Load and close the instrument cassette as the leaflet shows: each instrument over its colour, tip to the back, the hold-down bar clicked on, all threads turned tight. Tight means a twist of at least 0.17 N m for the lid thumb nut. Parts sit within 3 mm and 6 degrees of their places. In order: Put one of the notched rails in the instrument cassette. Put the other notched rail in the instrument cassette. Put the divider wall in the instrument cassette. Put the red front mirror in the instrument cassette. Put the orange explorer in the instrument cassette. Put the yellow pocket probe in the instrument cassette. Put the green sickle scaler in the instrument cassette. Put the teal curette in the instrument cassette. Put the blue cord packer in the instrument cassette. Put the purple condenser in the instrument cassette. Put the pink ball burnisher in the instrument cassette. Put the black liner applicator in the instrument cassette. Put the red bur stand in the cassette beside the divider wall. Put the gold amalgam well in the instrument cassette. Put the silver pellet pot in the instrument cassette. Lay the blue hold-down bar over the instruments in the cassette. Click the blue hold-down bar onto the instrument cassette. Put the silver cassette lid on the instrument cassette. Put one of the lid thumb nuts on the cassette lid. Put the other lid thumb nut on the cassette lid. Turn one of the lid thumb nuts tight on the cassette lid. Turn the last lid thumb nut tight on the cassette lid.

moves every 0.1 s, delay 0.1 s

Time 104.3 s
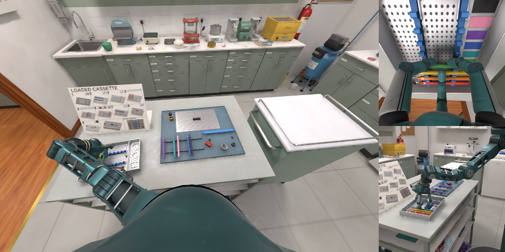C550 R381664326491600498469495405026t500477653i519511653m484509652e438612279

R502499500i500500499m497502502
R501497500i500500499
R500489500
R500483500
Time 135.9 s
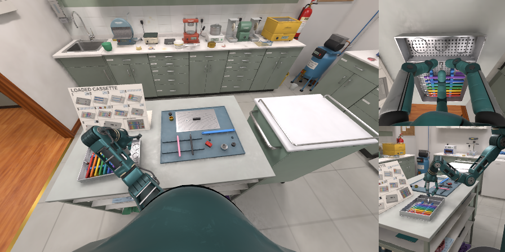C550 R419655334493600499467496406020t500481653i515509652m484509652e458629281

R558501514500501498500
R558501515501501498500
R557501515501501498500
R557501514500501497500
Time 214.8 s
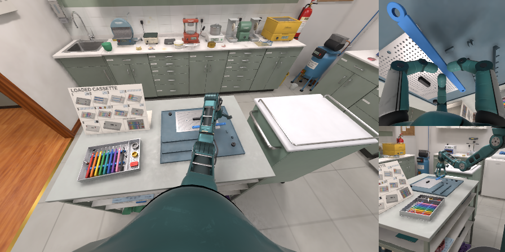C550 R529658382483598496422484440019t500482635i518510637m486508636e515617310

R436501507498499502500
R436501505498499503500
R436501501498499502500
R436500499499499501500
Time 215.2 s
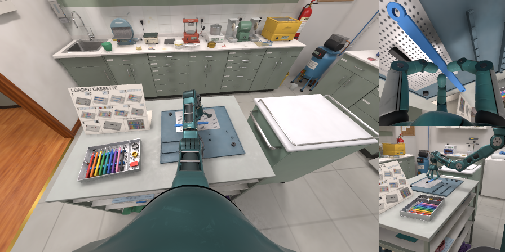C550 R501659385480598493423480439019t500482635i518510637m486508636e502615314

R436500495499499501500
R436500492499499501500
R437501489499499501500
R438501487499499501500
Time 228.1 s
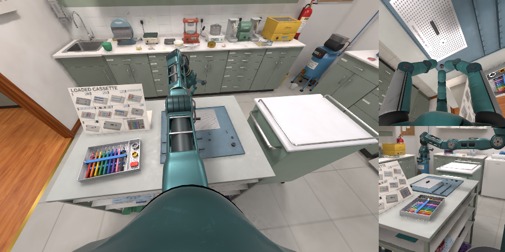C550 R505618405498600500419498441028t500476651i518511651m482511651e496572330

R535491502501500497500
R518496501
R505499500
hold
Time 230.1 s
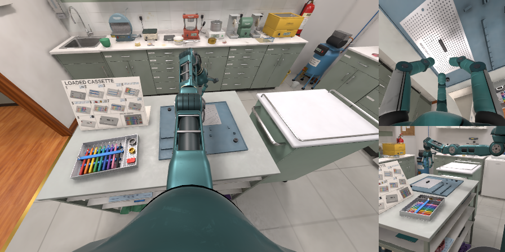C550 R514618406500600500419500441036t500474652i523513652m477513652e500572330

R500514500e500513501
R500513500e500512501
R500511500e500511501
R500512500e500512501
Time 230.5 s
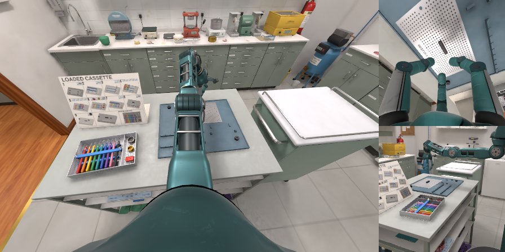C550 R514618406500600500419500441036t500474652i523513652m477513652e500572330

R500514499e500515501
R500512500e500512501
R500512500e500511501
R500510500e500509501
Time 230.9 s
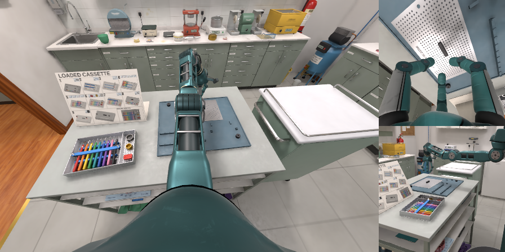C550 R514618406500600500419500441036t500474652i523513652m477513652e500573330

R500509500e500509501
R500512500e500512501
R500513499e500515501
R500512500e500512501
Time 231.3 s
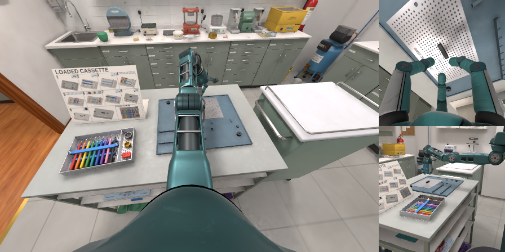C550 R514618406500600500419500441036t500474652i523513652m477513652e500571330

R500513500e500511501
Re500508501
R500507500e500507501
R500509500e500508501
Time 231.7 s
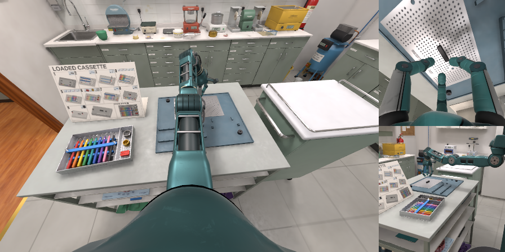C550 R514618406500600500419500441036t500474652i523513652m477513652e500572330

R500509500e500508501
R500508500e500509501
R500509500e500510501
R500511500e500511501
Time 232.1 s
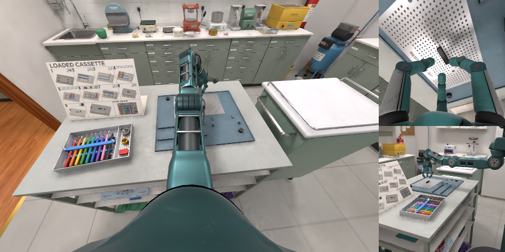C550 R514618406500600500419500441036t500474652i523513652m477513652e500572330

R500508500e500509501
Re500505501
hold
R500500499
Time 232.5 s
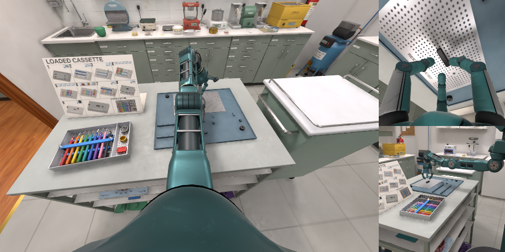C551 R514616406500600500419500441036t500474652i523513652m477513652e500571330

hold
hold
R501509500499500500500
R501517499
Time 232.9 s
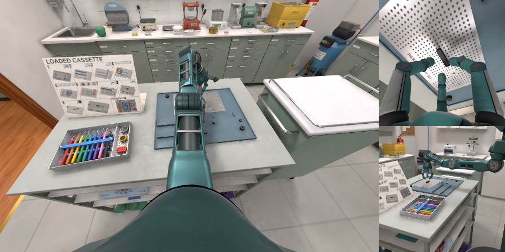C550 R514617406500600500419500441036t500474652i523513652m477513652e500572330

R501517499
R500515500500501500500
R500513500
R500510500
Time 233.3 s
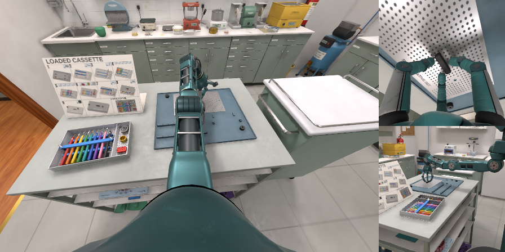C550 R515624405500600499419500442036t500474652i523513652m477513652e500575330

hold
R500502500
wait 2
Rt500505500i495497500m504497500
Rt500510500i491495500m509495500
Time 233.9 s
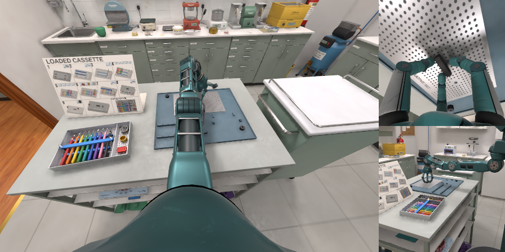C550 R515626406500600500419500442036t500474652i523513652m477513652e500576330

Rt500511500i490494500m510494500
Rt500508497i489494495m511493495
Rt500518489i477487484m523487484
Rt500527481i466480471m533481471
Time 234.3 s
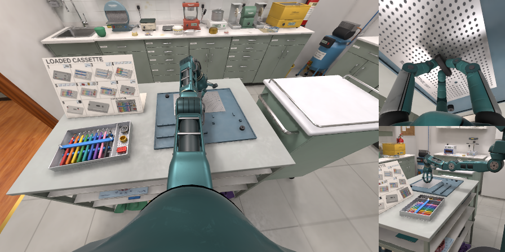C550 R515626406500600500419500442018t500483652i515509652m485508652e500576330

hold
Rt500520487m528484477
Ri464479472m525486479
Rt500516490
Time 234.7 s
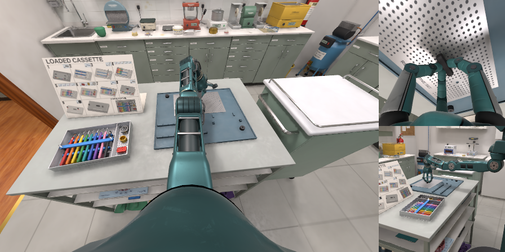C550 R515626405500600499419500442007t500493646i517510651m493504647e500575330

hold
R500499500
R500494500
R500488500e500492500
R500480501e501483500
R500475501e501478500
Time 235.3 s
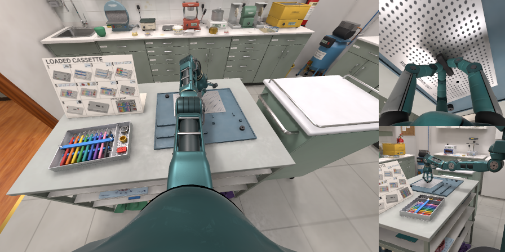C551 R515625405500600499419499442007t500494646i518510652m493504647e500574330

R500475500e500480500
R500479500e501482500
R500483500e501484499
R500483500e501484499
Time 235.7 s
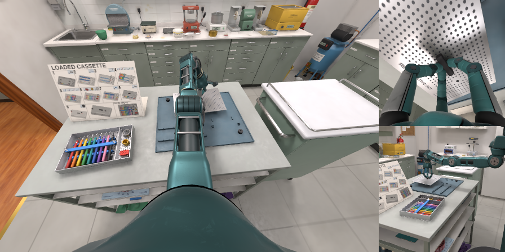C551 R515623405500600499419500442007t500494646i518510652m493504647e500573330

R500484499e500485500
R500483499e500484500
R500484499e500484500
R500481500e501481499
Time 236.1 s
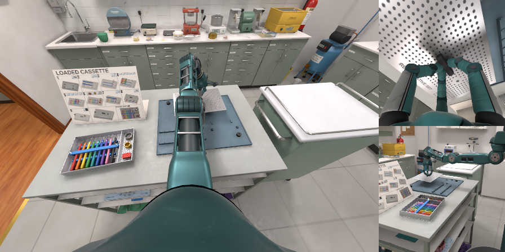C551 R515623405500600499419500442007t500494646i518510652m493504647e500574330

R500480500e501480499
R500479499e501480500
R500478499e500479500
R500478500e501479500
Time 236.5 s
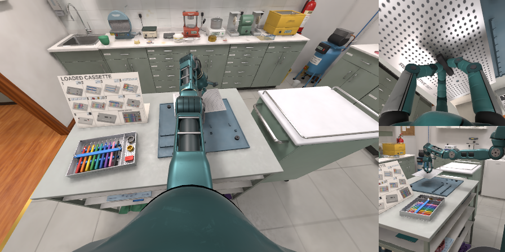C551 R515624405500600499419500442007t500494646i518510652m493504647e500575330

R500482500e501483500
R500485499e500486500
R500484499e500484500
R500482499e500482500
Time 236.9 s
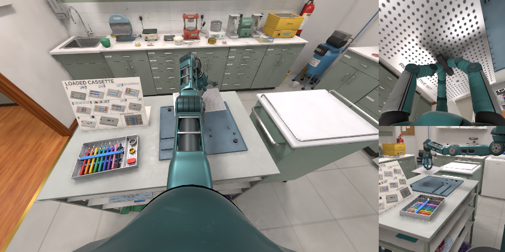C551 R515623405500600499419500442007t500494646i518510652m493504647e500574330

R500481499e500481500
R500484500e501481499
R500490500e501488499
Re500496499
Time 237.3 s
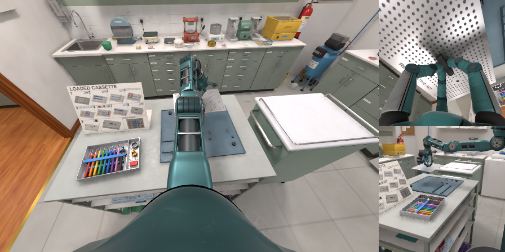C550 R515625405500600500419500442007t500494646i518510652m493504647e500575330

hold
hold
hold
hold
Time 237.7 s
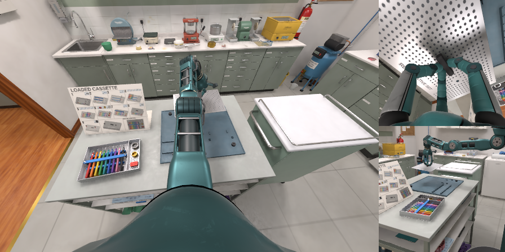C551 R515625405500600500419500442007t500494646i518510652m493504647e500575330

R500497499
R500493499e500494500
R500487500e500486499
R500480500e501480500
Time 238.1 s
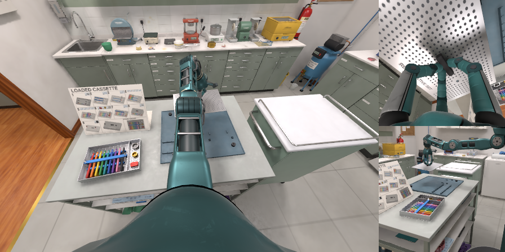C551 R515625405500600499419500442007t500494646i518510652m493504647e500576330

R500475499e500479500
R500475499e501480500
R500481499e500484500
R500485499e500484500
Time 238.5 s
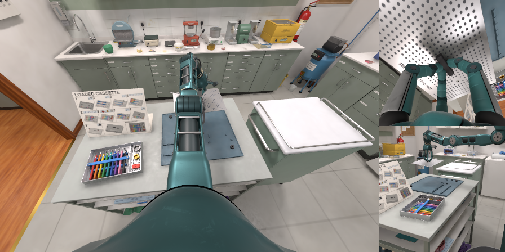C550 R515622405500600500419500442007t500494646i518510652m493504647e500575330

R500482500e501481499
R500480500e500480499
R500479499e500481500
R500481499e500482500
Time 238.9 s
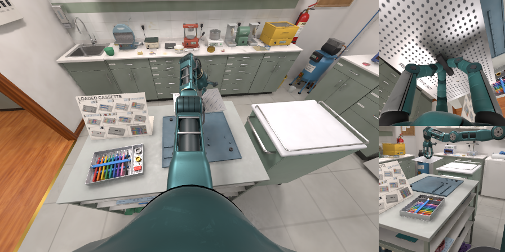C551 R515623405500600499419500442007t500494646i518510652m493504647e500575330

R500482499e500483500
R500481499e500482500
R500480500e501479499
R500479500e501478500
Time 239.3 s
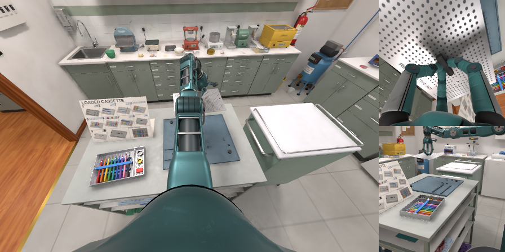C551 R515623405500600499419500442007t500494646i518510652m493504647e500576330

R500480499e500481500
R500484499e501483499
R500491499e500489499
hold
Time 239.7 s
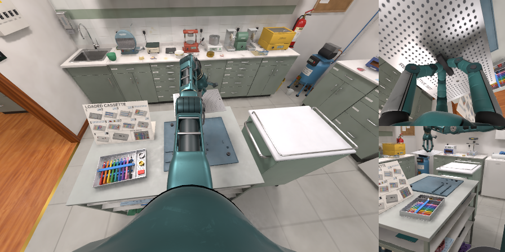C550 R515625405500600500419500442007t500494646i518510652m493504647e500576330

hold
hold
hold
hold
R498504495501507501500
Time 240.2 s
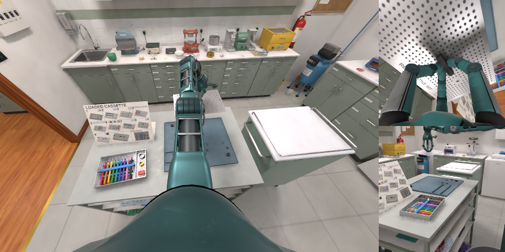C551 R515625405500600499419500442007t500494646i518510652m493504647e500576329

R497513490502514501500
R496522486502521502500
R496525484503527502500
R496526484503529503500
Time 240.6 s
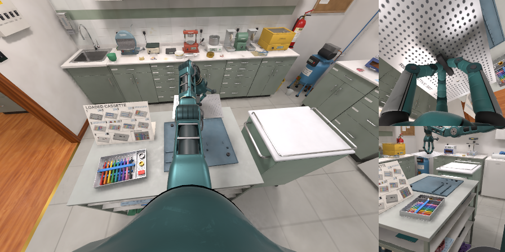C551 R513633401498600503407499463007t500494646i518510652m493504647e499587327

R496526485503529504500
R497525488504529504500
R498526490504529504500
R498527491503528505500
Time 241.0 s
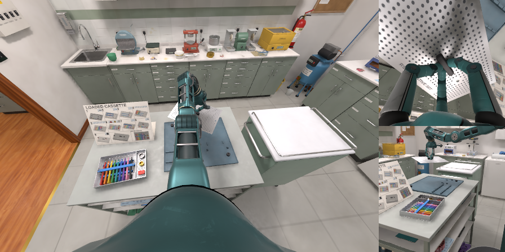C551 R512643396496599510400495501007t500494646i518510652m493504647e499593325

R498527491503528506500
R497526491504528507500
R496525491504528507500
R495524491504529507500
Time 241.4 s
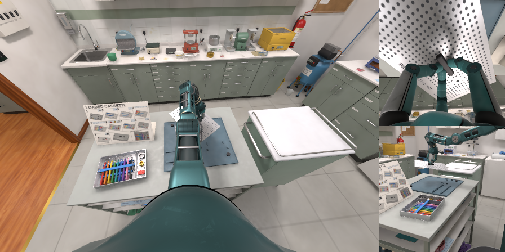C551 R510657392493598519413484547007t500494646i518510652m493504647e500599323

R494522491503529507500
R492519492502528507500
R490516494503528508500
R488515496503528508500
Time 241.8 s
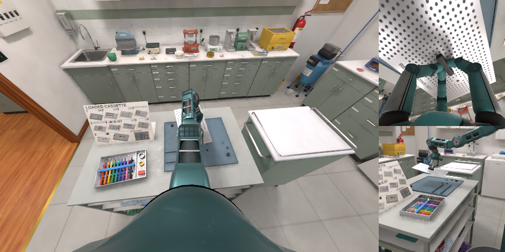C551 R507667389493596527443474578007t500494646i518510652m493504647e501603321

R486514497503528508500
R483513498502528508500
R481513497501528509500
R479511496500528510500
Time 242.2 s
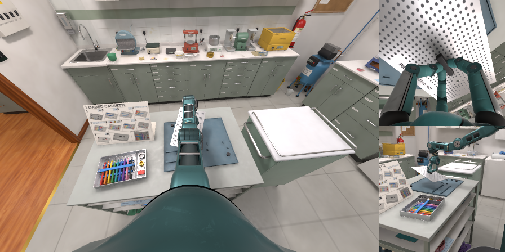C551 R500674388495594534484466593007t500494646i518510652m493504647e500606319

R479512493498528510500
R479511488496527510500
R477509482495526511500
R472509477494525511500
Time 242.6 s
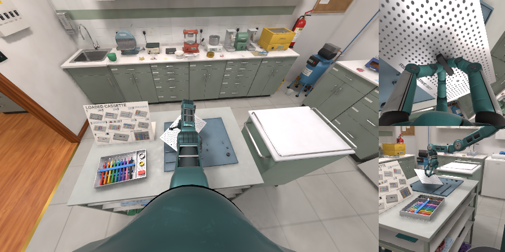C551 R491679384495595532528471591007t500494646i518510652m493504647e499613315

R466509473493524511500
R458506472494517509500
R452502473496510506500
R450499472496508504500
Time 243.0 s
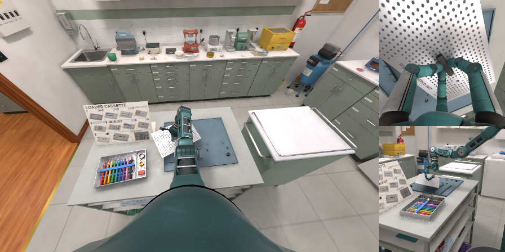C551 R477682374491596526556483581007t500494646i518510652m493504647e496622308

R451497471496507503500
R452495469495506501500
R453493468494506499500
R453493467494506498500
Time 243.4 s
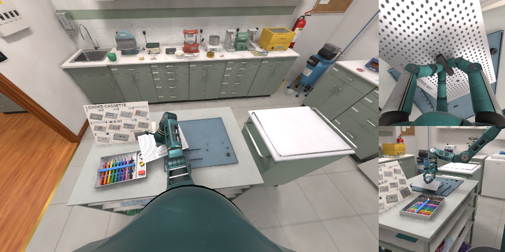C551 R455682362490597520565491575007t500494646i518510652m493504647e488629299

R453494467494506498500
R452496469494505498500
R451497471495505497500
R450498472496504497500
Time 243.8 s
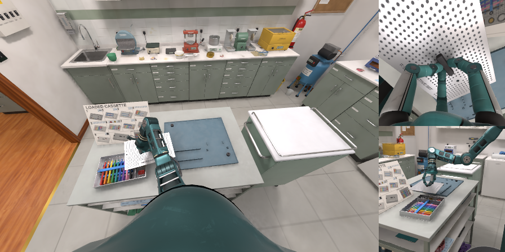C550 R434680347496599512571495570006t500494646i518510652m493504647e477630294

R449500473497503497500
R449502474499503498500
R449503475500503499500
R452504477
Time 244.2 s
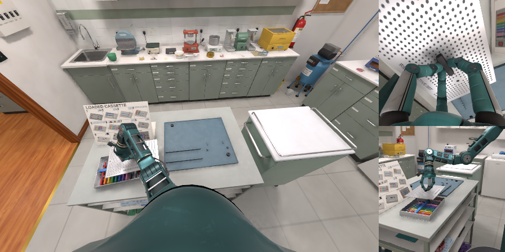C551 R409681334502600507575494565006t500494646i518510652m493504647e462625290

R459506479501501500500
R473512486
R488516494501500500500
R498511499
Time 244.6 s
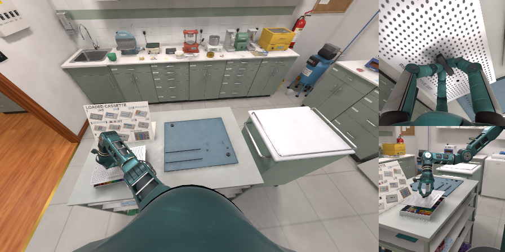C550 R394684327503600508576493564006t500494646i518510652m493504647e454621289

R501503501
hold
hold
R500503500501501501500
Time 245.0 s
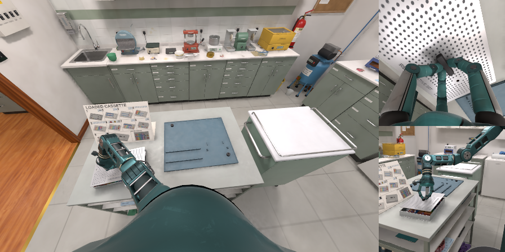C551 R393687327503600508576492564006t500494646i518510652m493504647e453620289

R499507501
R499507501501501500500
R499503501
R500504500
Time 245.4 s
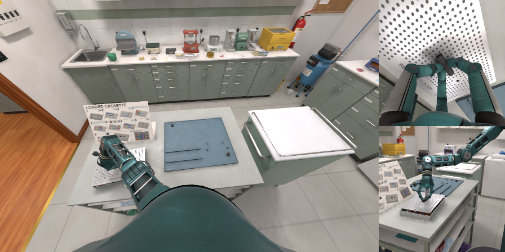C550 R393690327503600509577492563006t500494646i518510652m493504647e453620289

R501504499
R501502499
R500500500
hold
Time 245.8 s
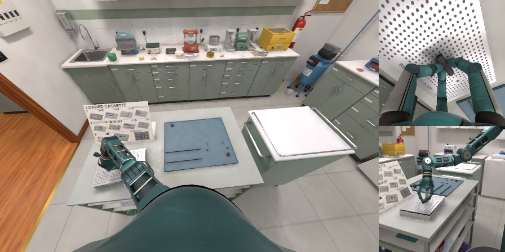C550 R393692327503600509577492563006t500494646i518510652m493504647e453620289

hold
R500502500t500514490m523487480
R500505500t500507495i471483480m515491488
R500504500t500493502i488493493m499500499
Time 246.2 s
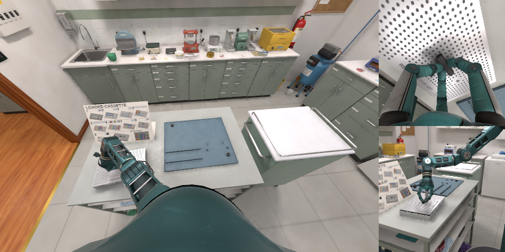C551 R393693327503600509577492563006t500494646i518510652m493504647e453619289

Rt500483506i501501500m487507505
Rt500482507i503502500m484509506
Rt500484505m484509506
Ri503502500m492505502
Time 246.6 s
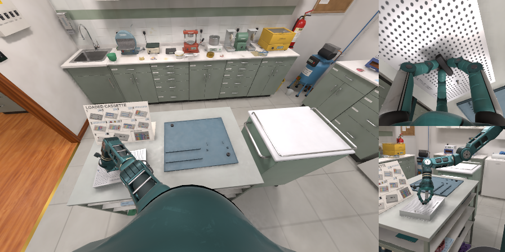C550 R393693327502600510577492563023t500481651i519511652m485509651e452618290

Rt500493502i501501500m498501500
Rm501499499
Rm502499500
hold
R501503499500500500500
hold
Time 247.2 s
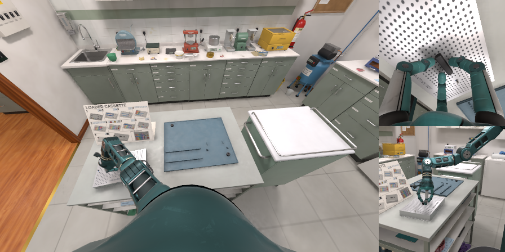C550 R393693327502600509577492563034t500475652i522512652m478512653e452618290

hold
R500495499t500495501i501501500m498501500
R502487499
R511486501500504500500t500499500
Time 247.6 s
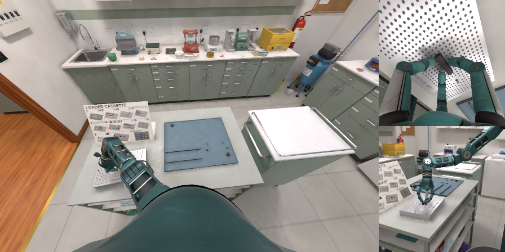C550 R393691327502600509577492563036t500471654i522513652m478513653e453620289

R525491503500508500500t500503499
R543495506499513501500
R557498508499518501500t500503499
R562500508499522501500
